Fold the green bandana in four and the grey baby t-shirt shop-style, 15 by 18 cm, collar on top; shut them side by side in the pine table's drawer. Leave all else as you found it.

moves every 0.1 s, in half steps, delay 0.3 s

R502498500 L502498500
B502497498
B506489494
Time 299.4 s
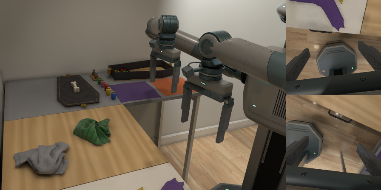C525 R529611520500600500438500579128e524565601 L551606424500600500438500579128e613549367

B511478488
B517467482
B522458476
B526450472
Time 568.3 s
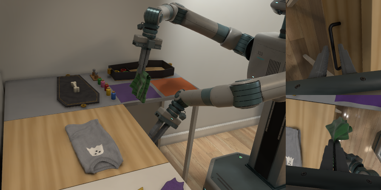C525 R504609553484599493590517539003e551547635 L516685515444579475428438468026e601593471

L491512495
hold
hold
hold
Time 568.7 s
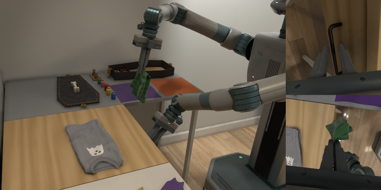C525 R504609553484599493590517539003e551547635 L514689514444579475428439468026e601597473

L502498501500500500474
hold
hold
hold
hold
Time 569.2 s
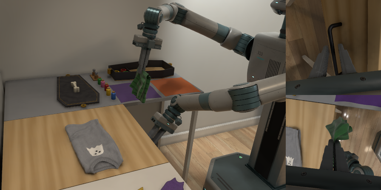C525 R504609553484599493590517539003e551547635 L514689514444579475428439468009e601597473

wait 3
L506498502
L511498504
L520498509
L534498513
L544498519
L550498521
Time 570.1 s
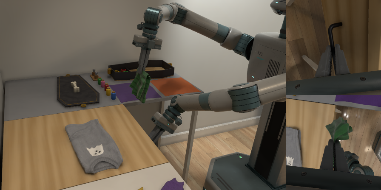C525 R504609553484599493590517539003e551547635 L514689514443579475428438468010e601597473

L551498523
L551498523
L551498523
L552498521
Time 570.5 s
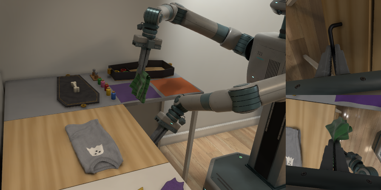C525 R504609553484599493590517539003e551547635 L520689517443578475429438468010e601597472

L552498521
L552498521
L552498521
L551498523
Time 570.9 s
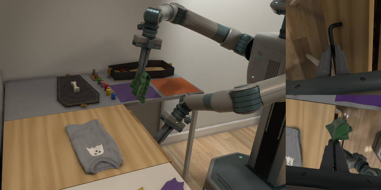C525 R504609553484599493590517539003e551547635 L526689519443578475429438468010e602597471

L551498523
L551498523
L551498523
L551498523
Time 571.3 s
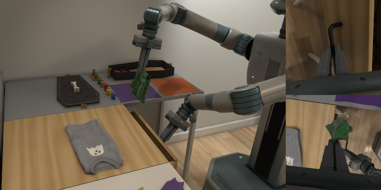C525 R504609553484599493590517539003e551547635 L532689522443578475429438468010e602598470

L552498521
L552498521
L551498523
L551498523
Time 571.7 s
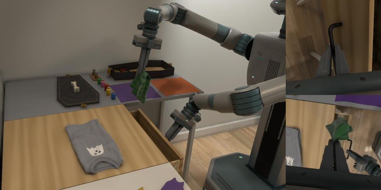C525 R504609553484599493590517539003e551547635 L539689525443578475429438468010e602599470

L551498523
L551498523
L551498523
L551498523
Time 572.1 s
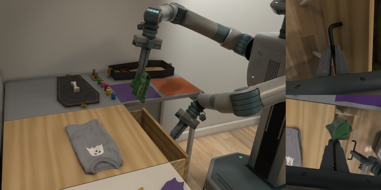C525 R504609553484599493590517539003e551547635 L545689528443578475429438468010e602600470

L550498521
L544498519
L533498515
L524498510
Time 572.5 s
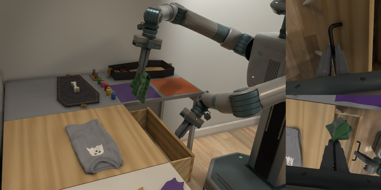C525 R504609553484599493590517539003e551547635 L551689531443578475429438468010e602602471

hold
hold
hold
hold
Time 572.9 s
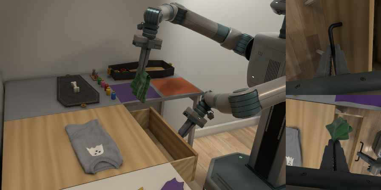C525 R504609553484599493590517539003e551547635 L554689532443578475429438468010e602602472

L515498507
L520498509
L524498510
L526498511
L526498511
L526498511
